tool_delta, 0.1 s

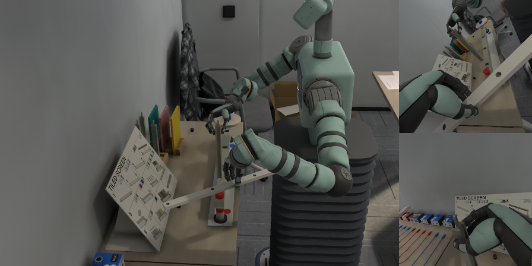R 32 799 1422, -4 52 -85, -100 2 6, 15, tips 13 27 104, 19 55 104, 3 54 103. L 69 814 1140, 0 100 0, 45 0 -89, 17, tips 12 -27 106, 18 -56 105, 4 -57 107. Base. Camera 1146, -2 49 87, 100 4 0

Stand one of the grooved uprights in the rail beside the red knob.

R483497517500500500485t500512497i499494498m500494497 L500500500500500500485t500485496i500507498m500508497 B500500500
